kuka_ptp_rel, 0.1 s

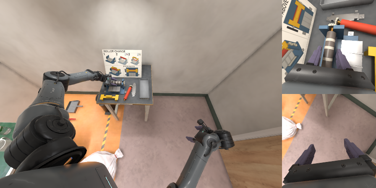R joints 24 -11 -8 82 45 -105 60, 554 -104 157, 6 32 -95, 100 -4 5, 94. L joints 22 76 -65 53 -11 34 -147, 433 701 83, 62 -19 -76, -64 -68 -36, 47. Torso joints 534. Base. Head 48 58. Camera 207 51 854, 36 40 -84, 74 -67 0

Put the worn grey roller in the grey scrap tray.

L: PTP_REL {A1 0.15, A2 -0.21, A3 -0.03, A4 -0.26, A5 -0.13, A6 0.03, A7 -0.11}
L: GRIP(7.2)
